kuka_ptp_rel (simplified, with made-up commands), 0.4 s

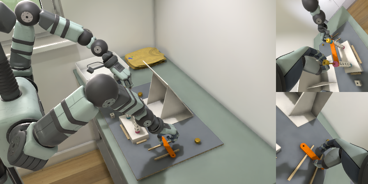R joints 132 13 22 107 25 11 -4, 559 -171 811, 0 0 -100, 100 -5 0, 35, tips 12 16 105, 20 63 106, 5 63 106, -8 34 55. L joints 163 -2 9 115 -22 -15 -42, 476 54 971, 16 9 -98, -49 87 0, 15, tips 13 -25 104, 19 -53 105, 5 -53 105, -8 -36 47. Torso joints 613. Base. Camera 187 -862 1629, 29 76 -58, 91 -40 -7

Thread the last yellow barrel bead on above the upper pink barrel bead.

R: PTP_REL {A1 -1.58, A2 -0.22, A3 -0.27, A4 -0.48, A5 -0.50, A6 1.14, A7 -0.05}
R: GRIP(35.0)
L: PTP_REL {A1 -1.62, A2 0.99, A3 -0.30, A4 -0.63, A5 -0.66, A6 -0.39, A7 0.00}
L: GRIP(0.7)
L: SET_thumb({thumb_x 0.1, thumb_y 1.8, thumb_z 0.5})
L: SET_index({index_x 0.7, index_y -1.8, index_z 0.7})
L: SET_middle({middle_x 0.0, middle_y -1.0, middle_z 0.1})
L: SET_ring({ring_x 0.0, ring_y 0.6, ring_z 2.2})
